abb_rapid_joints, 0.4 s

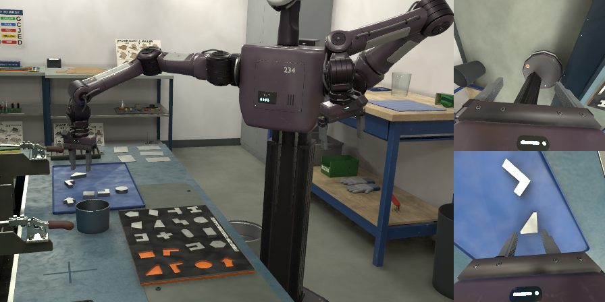R joints 81 103 -108 67 -66 12 -132, 208 -716 40, 0 0 -100, 15 -99 0, 50. L joints 164 46 -142 141 -73 50 -154, 267 235 281, -25 8 -96, 64 -73 -23, 110. Torso joints 684. Base. Camera 1763 435 621, -91 -34 -26, -36 93 4
T_ROB_R: MoveAbsJ [81.4,102.8,-108.3,67.1,-65.8,11.9,-132.3], vmax, fine, tool0;
T_ROB_R: g_MoveTo 49.5;
T_ROB_L: MoveAbsJ [164.3,46.3,-141.7,140.7,-72.8,49.5,-154.0], vmax, fine, tool0;
T_ROB_L: g_MoveTo 110.0;
Set_torso [683.8];
Set_base [0.0,0.0,0.0];

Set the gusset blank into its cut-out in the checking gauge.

T_ROB_R: MoveAbsJ [80.7,101.7,-111.0,66.8,-62.6,13.2,-130.9], vmax, fine, tool0;
Set_base [0.1,0.1,0.0];
